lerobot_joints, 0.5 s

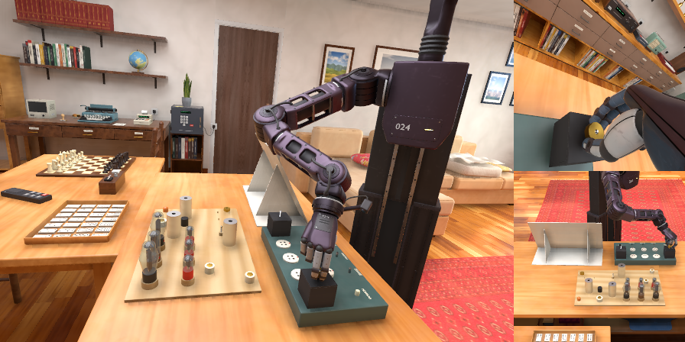R joints 60 45 -93 109 22 -62 75, 497 -128 911, 2 -3 -100, 99 15 1, 17, tips 14 24 104, 20 53 105, 5 53 105, -9 36 47, -18 35 43. Torso joints 783. Base. Camera 1006 -31 1259, -85 -44 -28, -48 87 8
{"j1.pos": 60.0, "j2.pos": 44.9, "j3.pos": -93.5, "j4.pos": 109.0, "j5.pos": 21.9, "j6.pos": -61.8, "j7.pos": 74.7, "grip.pos": 21, "thumb_x.pos": 13.7, "thumb_y.pos": 23.6, "thumb_z.pos": 104.5, "index_x.pos": 20.0, "index_y.pos": 53.1, "index_z.pos": 105.0, "middle_x.pos": 5.2, "middle_y.pos": 53.0, "middle_z.pos": 105.2, "ring_x.pos": -9.0, "ring_y.pos": 36.1, "ring_z.pos": 46.9, "little_x.pos": -18.3, "little_y.pos": 35.0, "little_z.pos": 42.8, "t1.pos": 782.8, "forward.pos": 0.0, "left.pos": 0.0, "turn_left.pos": 0.0}

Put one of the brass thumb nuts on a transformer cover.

{"j1.pos": 74.0, "j2.pos": 31.6, "j3.pos": -111.8, "j4.pos": 105.2, "j5.pos": 31.0, "j6.pos": -83.3, "j7.pos": 117.7, "grip.pos": 2, "thumb_x.pos": 14.8, "thumb_y.pos": 37.6, "thumb_z.pos": 100.5, "index_x.pos": 19.1, "index_y.pos": 48.4, "index_z.pos": 103.7, "middle_x.pos": 4.8, "middle_y.pos": 42.4, "middle_z.pos": 100.7, "ring_x.pos": -9.2, "ring_y.pos": 36.4, "ring_z.pos": 46.8, "little_x.pos": -17.8, "little_y.pos": 34.2, "little_z.pos": 43.5, "t1.pos": 782.8, "forward.pos": 0.0, "left.pos": 0.0, "turn_left.pos": 0.0}
